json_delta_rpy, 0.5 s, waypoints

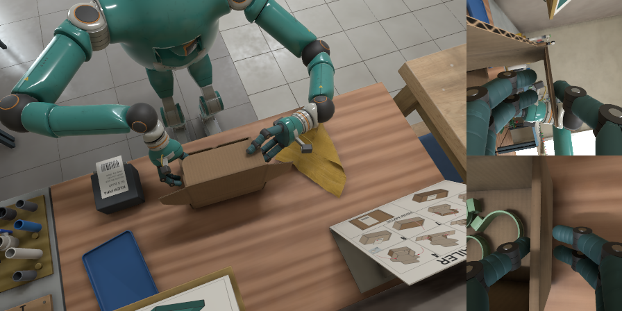R 583 -115 848, 44 16 -88, 1 -99 -17, 20, tips 0 -20 145, 12 16 146, -12 17 146. L 632 75 998, 27 -96 7, -23 0 97, 14, tips 0 17 146, 12 -16 146, -12 -14 146. Base. Camera 854 -64 1646, -33 13 -93, 34 94 1

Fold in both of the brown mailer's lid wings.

{"right": {"position": {"x": 0.5, "y": -1.8, "z": 49.7}, "rotation": {"roll": 1.8, "pitch": 1.7, "yaw": -1.9}, "grip": 0.27, "thumb": {"thumb_x": 0.0, "thumb_y": -6.3, "thumb_z": 1.1}, "index": {"index_x": 0.0, "index_y": 8.3, "index_z": 1.0}, "middle": {"middle_x": 0.0, "middle_y": 7.6, "middle_z": 0.9}}, "left": {"position": {"x": -0.1, "y": 10.0, "z": 23.5}, "rotation": {"roll": 0.8, "pitch": 34.8, "yaw": 1.1}, "grip": 0.27, "thumb": {"thumb_x": 0.0, "thumb_y": 10.4, "thumb_z": -0.8}, "index": {"index_x": 0.0, "index_y": -9.8, "index_z": 0.0}, "middle": {"middle_x": 0.0, "middle_y": -11.4, "middle_z": 0.5}}, "base": {"forward": 0.1, "left": 0.1, "turn_left": 0.0}}
